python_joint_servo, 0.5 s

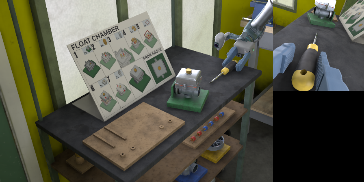R joints 45 49 89 50 96 33, 499 -206 23, 16 93 -34, 99 -17 0, 47. Torso joints 53. Base. Camera 39 1119 745, 50 -69 -52, -83 -55 -7
arm.servo_j([0.793, 0.858, 1.562, 0.874, 1.681, 0.571])
arm.gripper.move(0.047)
torso.move(0.053)
base.move(0.000, 0.000, 0.000)

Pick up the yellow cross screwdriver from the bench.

arm.servo_j([0.794, 0.857, 1.563, 0.875, 1.681, 0.573])
arm.gripper.move(0.008)
